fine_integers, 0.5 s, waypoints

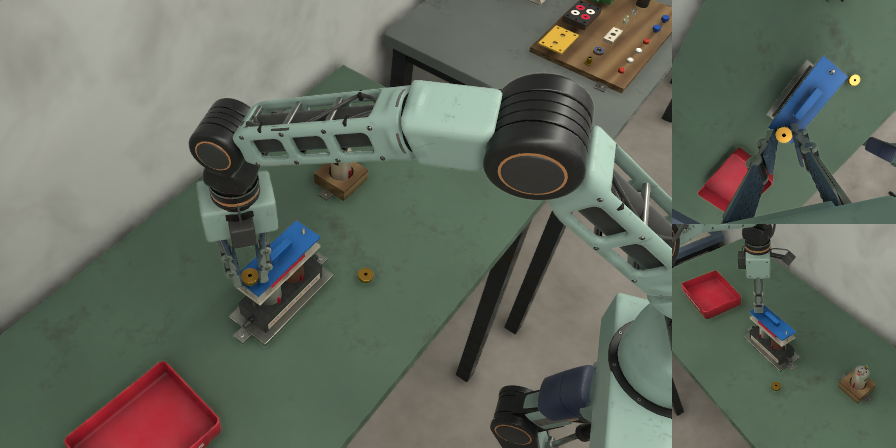R 626 36 1010, 0 -1 -100, -86 -52 0, 25. Base. Camera 333 531 1841, 19 -59 -79, -95 -31 1
62602,3579,100994,27311,-15448,67,2537,0,0,0

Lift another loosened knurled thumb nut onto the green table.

62572,3667,100998,31264,2381,-47,1756,-9,-5,0
